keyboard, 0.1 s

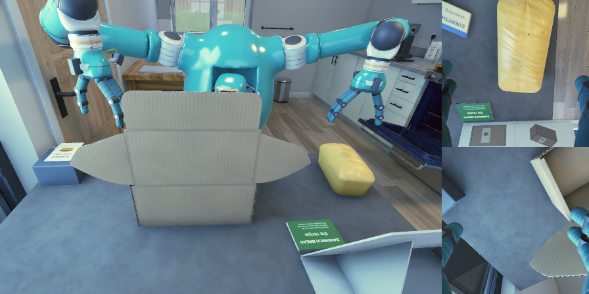R -276 227 531, 0 100 1, 89 1 -45, 116, tips 0 -67 145, 12 66 146, -12 66 146. L 427 278 677, -5 100 -1, 100 5 -5, 126, tips 0 75 145, 12 -74 146, -12 -74 147. Base. Camera 498, 2 50 86, 100 -4 0

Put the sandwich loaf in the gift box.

L> d1 f18 s5
